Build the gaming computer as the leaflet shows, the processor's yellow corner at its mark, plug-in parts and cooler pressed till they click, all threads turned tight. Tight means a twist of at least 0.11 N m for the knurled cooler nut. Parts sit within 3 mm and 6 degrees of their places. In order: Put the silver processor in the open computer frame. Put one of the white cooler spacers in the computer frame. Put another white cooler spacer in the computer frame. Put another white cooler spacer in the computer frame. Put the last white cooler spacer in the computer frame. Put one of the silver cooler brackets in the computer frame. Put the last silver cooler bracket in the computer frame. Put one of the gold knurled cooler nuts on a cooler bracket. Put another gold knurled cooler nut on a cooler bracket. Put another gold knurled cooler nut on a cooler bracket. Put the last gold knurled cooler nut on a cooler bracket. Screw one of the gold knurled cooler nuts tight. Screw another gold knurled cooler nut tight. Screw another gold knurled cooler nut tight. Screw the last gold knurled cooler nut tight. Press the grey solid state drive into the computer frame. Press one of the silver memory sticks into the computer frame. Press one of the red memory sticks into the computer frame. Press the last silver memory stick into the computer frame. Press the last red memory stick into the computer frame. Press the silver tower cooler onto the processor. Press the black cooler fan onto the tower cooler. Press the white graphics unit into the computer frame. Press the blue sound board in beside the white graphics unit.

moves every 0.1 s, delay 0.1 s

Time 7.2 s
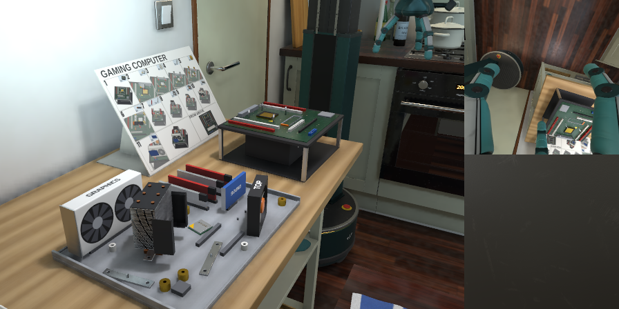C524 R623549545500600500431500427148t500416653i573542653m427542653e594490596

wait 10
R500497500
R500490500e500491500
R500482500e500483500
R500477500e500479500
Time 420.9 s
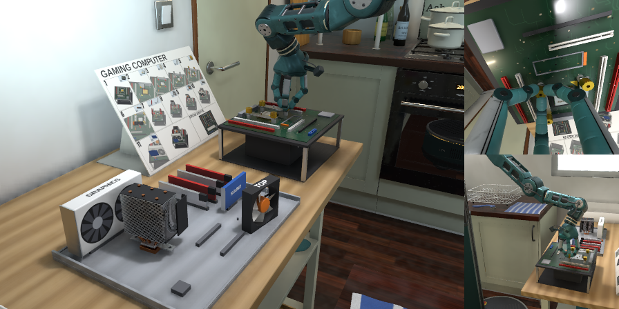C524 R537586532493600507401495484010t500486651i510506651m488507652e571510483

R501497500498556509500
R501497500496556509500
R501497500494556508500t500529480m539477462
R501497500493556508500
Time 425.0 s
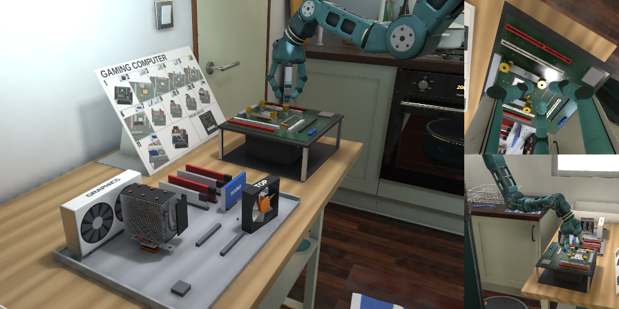C524 R536579532500600499582500442030t500476653i520511652m480512653e593530472

B545500500
B554500500
B557500501
B555500501
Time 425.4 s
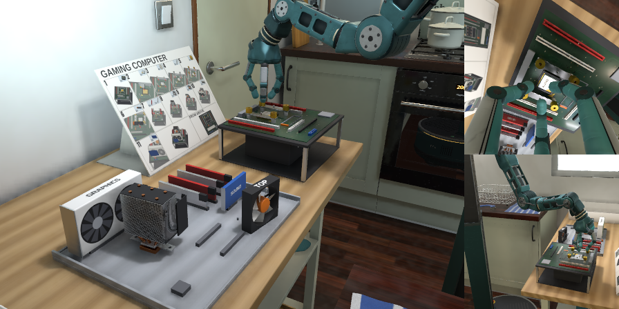C524 R516579532500600500582500442030t500476653i520511652m480512653e577530472

B547500501
B534500500
B517500500
hold
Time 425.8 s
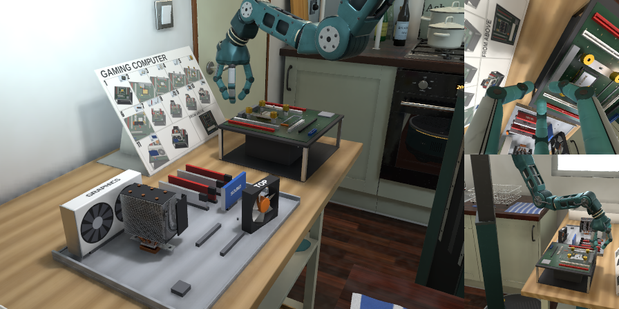C524 R498579531501600500582499443030t500476653i520511652m480512653e557530472

hold
hold
hold
hold
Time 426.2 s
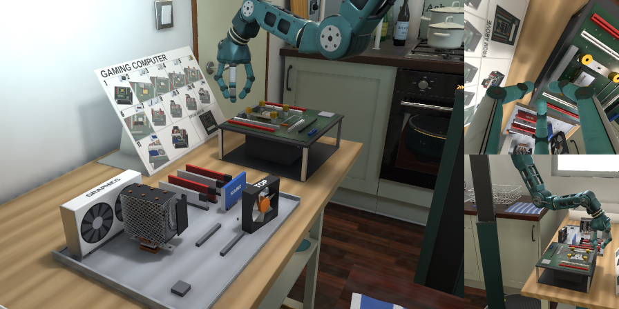C524 R499579531500600499582500443030t500476653i520511652m480512653e556530472

R487502487500498500500t500499500i501501500m499501500
R477501472500495501500t500494500i506504500m494503500
R469500458500491502500t500488500i511506500m489506500
R464500451500487503500t500487500i512507500m488507500
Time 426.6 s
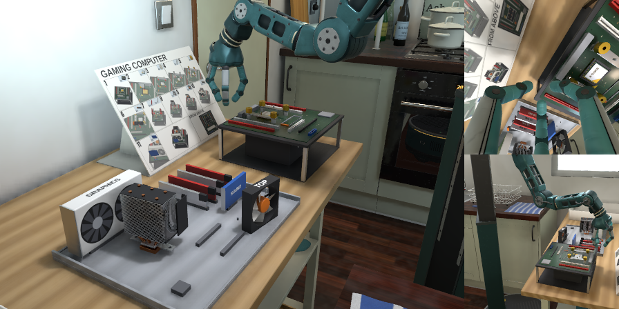C524 R492579524499600500585500447037t500472653i523513652m477513653e555531470

R460502448500484503500m492505500
R458502448501482504500
R458502449501480504500t500499500
R460502449501478504500
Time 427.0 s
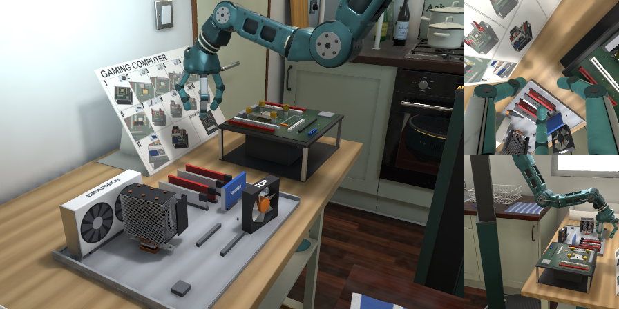C524 R475580503495600500595505468060t500462653i533519652m467519653e551532462

R460501449501478505500
R460501448501478505500
R459501448502479505500
R459502449502481504500
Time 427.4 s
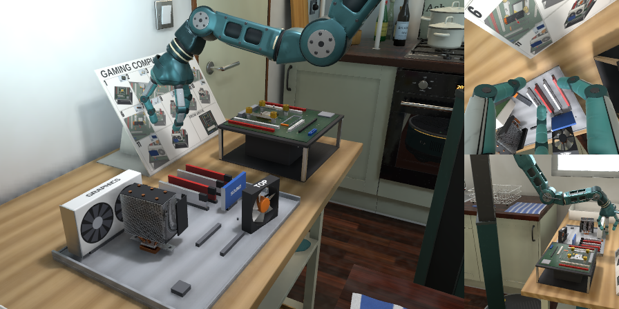C524 R458580481489599500599511500060t500461653i533519652m467519653e544530457

R459502449502483504500
R461501451502486504500
R467501458501490503500
R475501468500494502500
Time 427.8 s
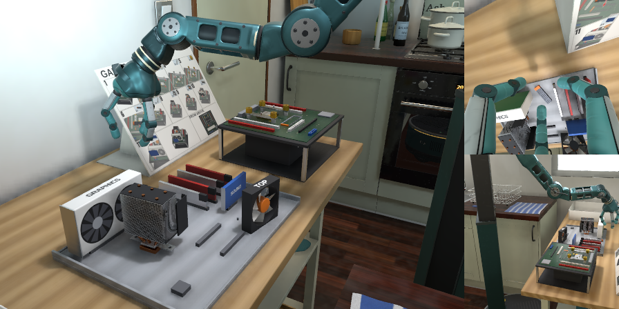C524 R441581460484599500596515523060t500461653i533519652m467519653e533524451

R487500483500497501500
R496499494
hold
hold
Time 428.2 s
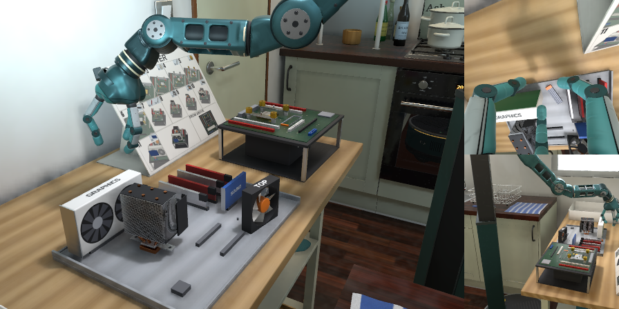C524 R436581454483599500595516527060t500461653i533519652m467519653e527520448

hold
hold
R499501500
R499500501
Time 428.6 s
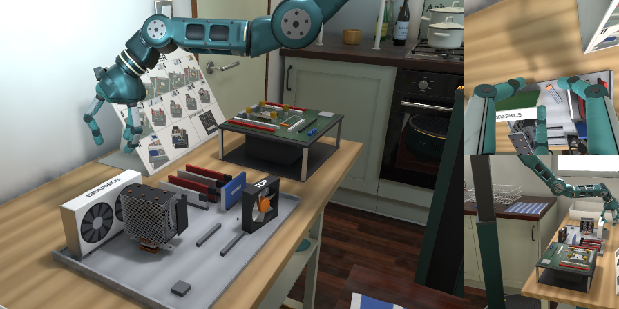C524 R436581454483599500595516527060t500461653i533519652m467519653e527520448

hold
hold
R500500500
hold
R500502500
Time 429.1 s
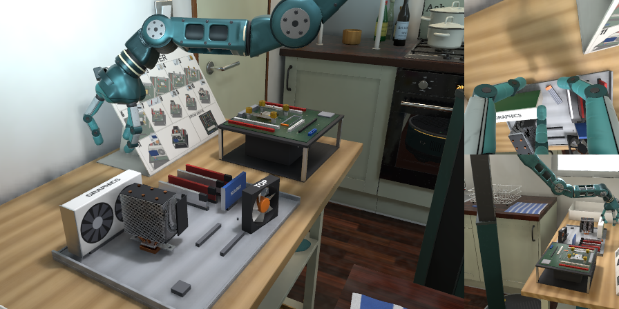C524 R436581454483599500595516527060t500461653i533519652m467519653e527520448

R500508500e500508500
R500516500e500517500
R500523500e500522500
R499527500e499521500
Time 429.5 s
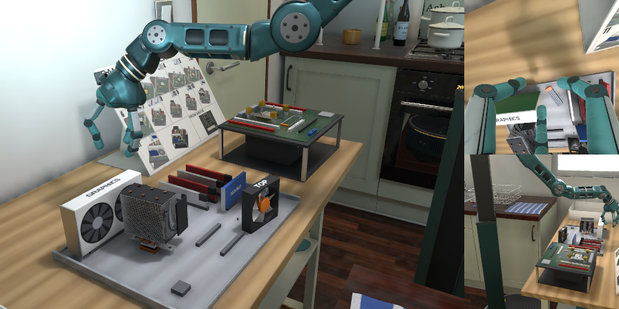C524 R436585454483599500595516527060t500461653i533519652m467519653e527523448

R500526500e499521500
R500522500e500522500
R500520500e501522500
R500521500e500522500
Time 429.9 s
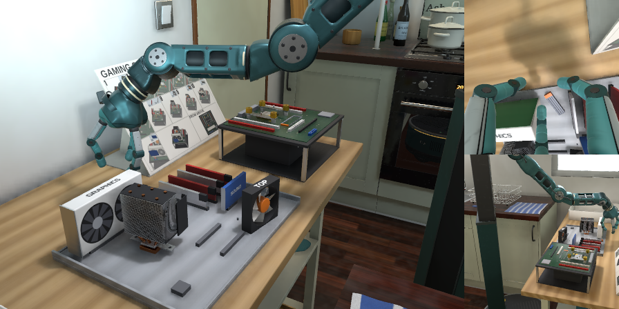C524 R436596454483599500595516527060t500461653i533519652m467519653e527532448

R500520500e500522500
R500515500e501523500
R500507500
hold
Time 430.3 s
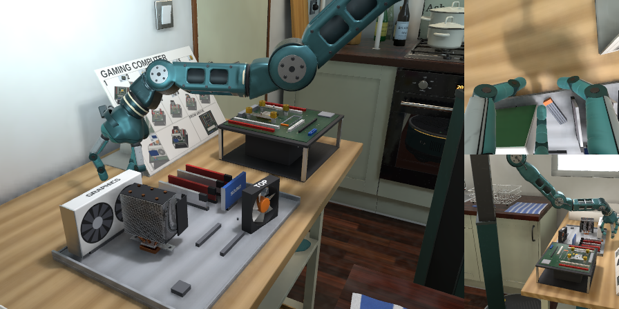C524 R436603454483599500595516527060t500461653i533519652m467519653e527541448

hold
hold
hold
R500511499
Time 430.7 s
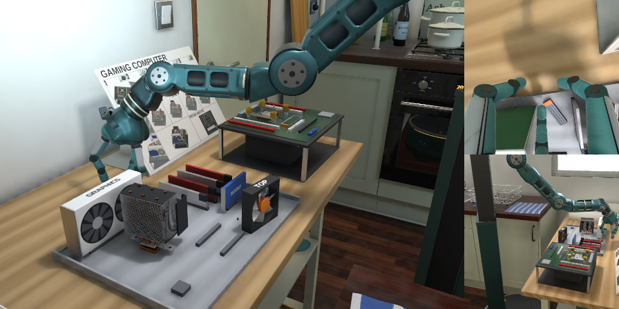C524 R436604454483599500595516527060t500461653i533519652m467519653e527542448

R501520499
R502522499
R502517500
R505511499
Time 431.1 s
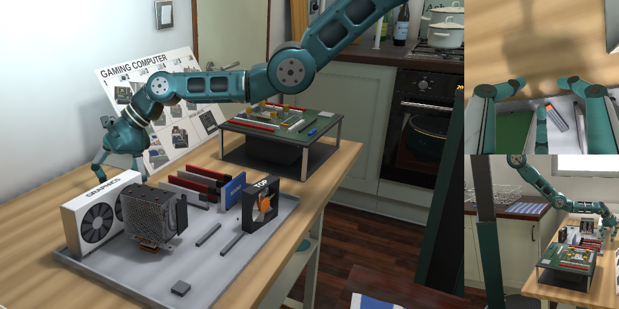C524 R436610454483599500595516527060t500461653i533519652m467519653e526541448

R508506499
R511503499
R512503499
R511503499
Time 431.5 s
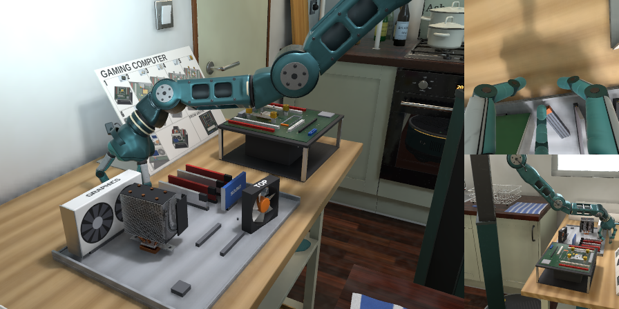C524 R439613454483599500595516527060t500461653i533519652m468519652e529544448

R511504499
R507504499m497502501
Rm496502501
Rm496503501
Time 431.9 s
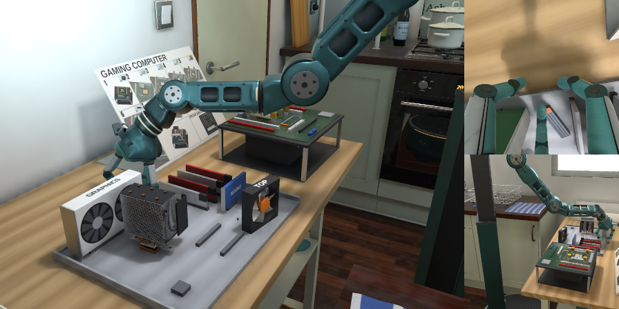C524 R443613453483599500595516526058t500461653i533519652m469518652e533547447

hold
Rm497502500
hold
R500499500
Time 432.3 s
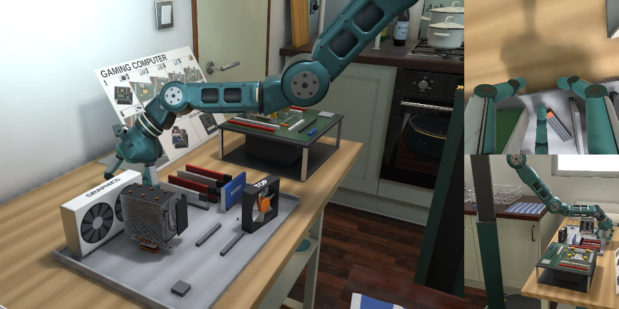C524 R443614453483599500595516527060t500461653i533519652m467519652e533547447

R499490500
R498479500m500500501
R498481500m502499500
hold
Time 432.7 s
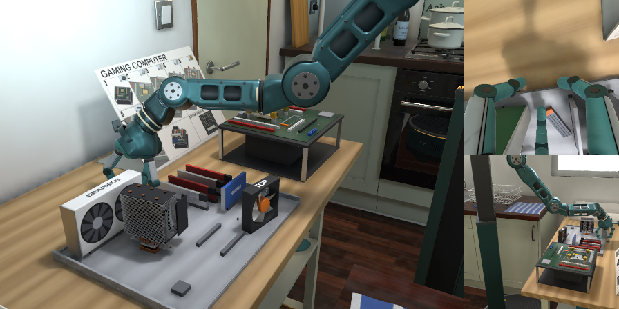C524 R442610453483599500595516527062t500461653i533519652m464521653e534548447

hold
hold
R509497508504501499500t500498500i502501500m499501500
R518494516507501497500t500492500i507504500m494504500
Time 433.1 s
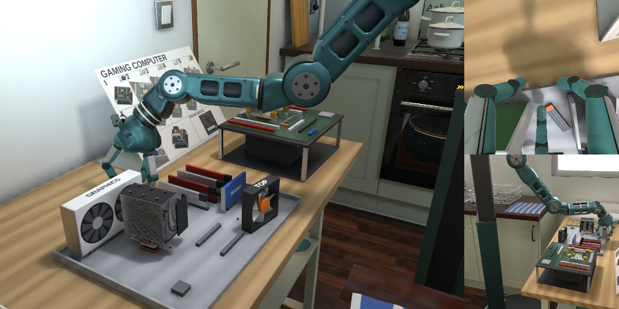C524 R442608453483599500595516527061t500461653i533519652m466519652e534548447

R523493518508501496500t500487500i511507500m489506500
R521492516508501497500t500484500i514508500m485508500
R513496510t500483500i516509500m484509500
R504499504502500499500
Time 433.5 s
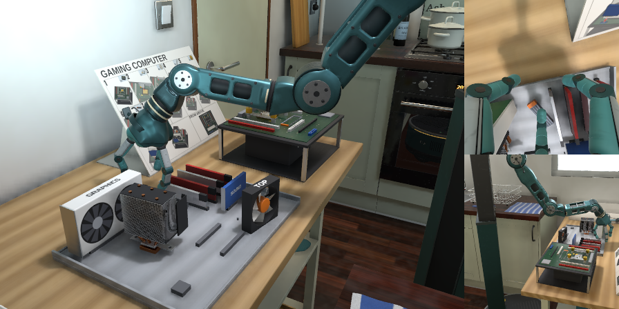C524 R451605460487599510596510527084t500449653i544525652m457525653e540552447

hold
hold
R500510500
R501519500
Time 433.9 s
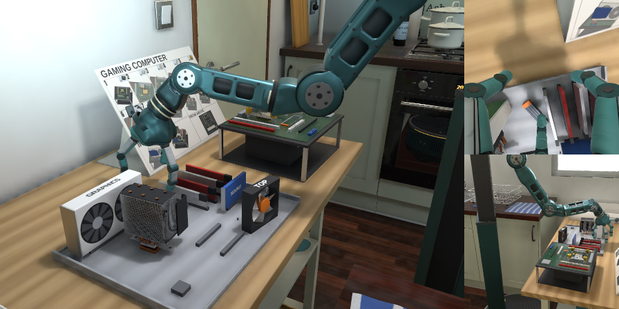C524 R452605461488599512596508527109t500437653i555531652m446531653e541552447

R501521499
R500517498
R499510494
R499503491
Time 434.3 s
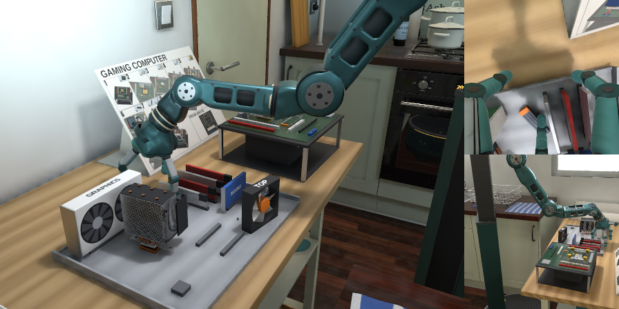C524 R452612461488599512596508527109t500437653i555532652m446531653e540552447

R499502489
R499502488m498501500
R499502488
R499502489m497502500
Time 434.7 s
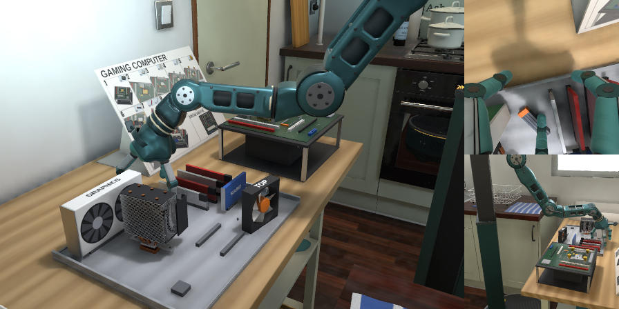C524 R451613457488599512596508527108t500437653i555532652m447531652e540552445

R500502493
hold
Rm496502500
hold
R501500499m496503500
R501490500m495503500
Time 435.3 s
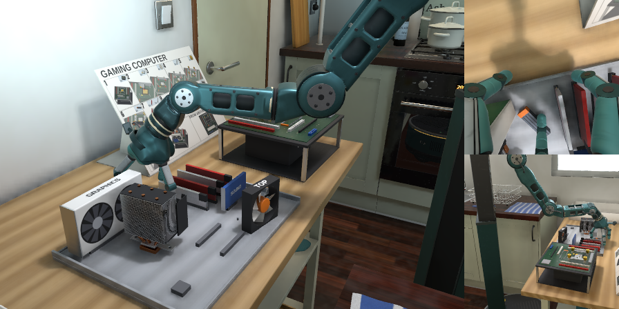C524 R451613454488599512596508527108t500437653i555532652m447531652e540552444

R501480501
R500483502m501500500
Rm502499500
R500499501
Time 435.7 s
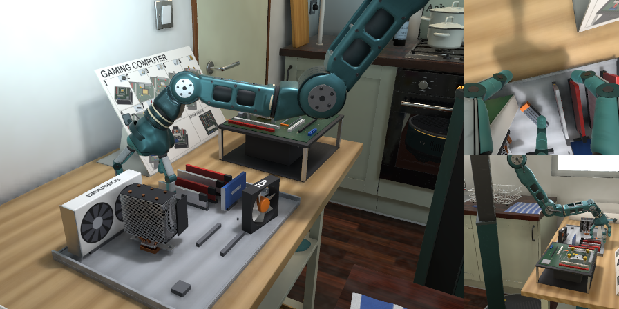C524 R451607454488599512596508527112t500437653i555532652m442533652e541553444

Rm502499500
R499498500500498501500t500502500i497498500m502499500
R498490501500492504500t500507500i492496500m507496500
R498481503501484507500t500511500i489494500m510494500
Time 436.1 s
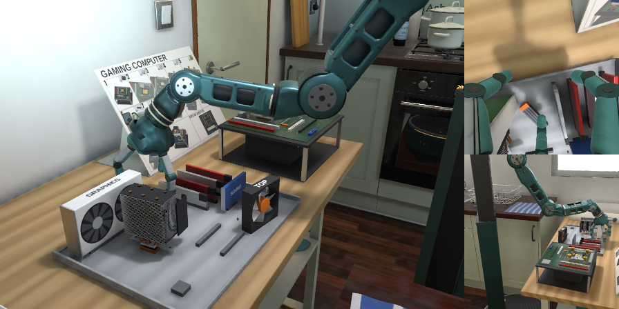C524 R451607455487598512596509528109t500438653i554531652m445532652e541553444

R498475505503475509500i489494500m510494500
R498475506504468510500t500506500i489494500m510494500
R499478505507464510500t500504500i490494500m510494500
R500481505510463509500t500504500i490494500m510494500
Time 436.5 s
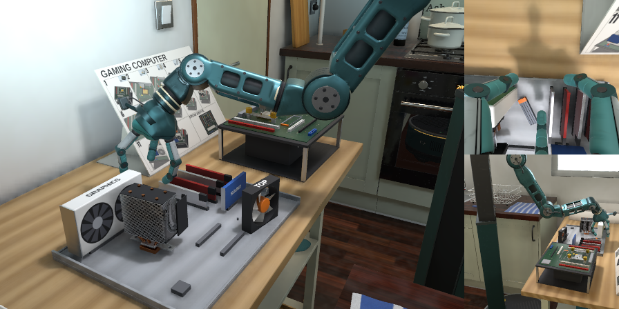C524 R450597456472596509580518558084t500448653i542524652m456525652e544554447

R501484504513463509500t500509500i490494500m510494500
R501486503515463509500t500512500i490494500m510494500
R502488502516464508500t500512500i495497500m510494500
R503489502518465508500t500513500i496498500m504497500
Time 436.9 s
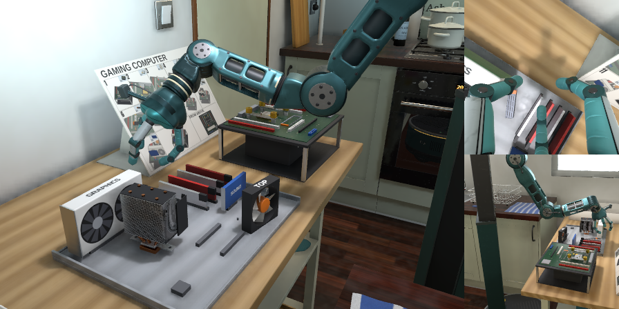C524 R450590458455589506536512593059t500458653i530517652m468518653e544554451

R503490501520466508500t500506500i497498500m504497500
R503491499521466508500t500506500
R504492496522467508500t500504498i495497498m506497498
R506494494524468507500t500511496i487492495m514492495
